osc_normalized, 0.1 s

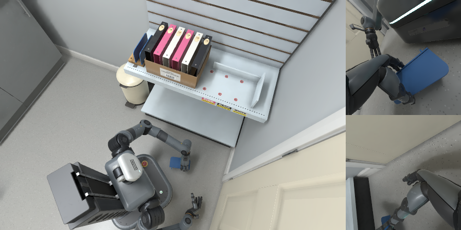R 351 -281 128, 60 78 -17, 38 -47 -80, 96, tips 17 -13 122, 29 106 123, 6 107 125, -18 107 121. L 416 -13 79, 3 -2 -100, 61 79 1, 86, tips 17 3 124, 28 -99 125, 6 -100 124, -17 -98 121. Base. Camera 175 -230 1752, 22 35 -91, 84 -54 0

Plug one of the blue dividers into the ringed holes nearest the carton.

[0.000, 0.000, 0.000, 0.000, 0.000, 0.000, -1.00, 0.000, 0.000, 0.000, 0.000, 0.000, 0.000, 0.000, 0.000, 0.000, 0.000, 0.000, 0.000, 0.033, 0.013, 0.021, 0.001, 0.000, 0.115, -0.48, 0.000, 0.000, 0.000, 0.000, 0.000, 0.000, 0.000, 0.000, 0.000, 0.000, 0.000, 0.000, 0.000, 0.000, 0.000]
